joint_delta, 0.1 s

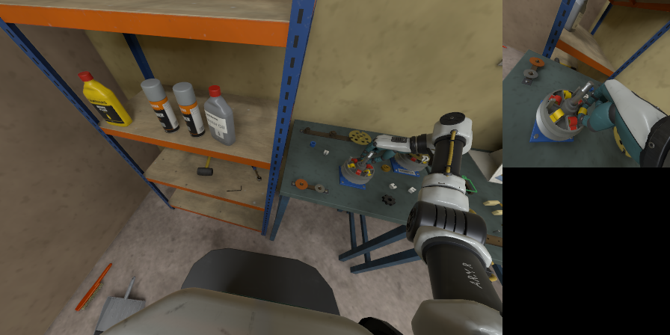R joints 52 33 52 74 -97 -71, 576 -371 96, 7 26 -96, 44 86 27, 2, tips 16 35 124, 16 58 126, 7 45 63, -10 43 56, -22 42 51. Torso joints 360. Base. Head 9 51. Camera 81 7 604, 60 10 -79, 15 -99 -1

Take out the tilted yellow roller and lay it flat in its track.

R499500500496501497498t499507498i501491497m500500500r500500500l500500500 B500500500
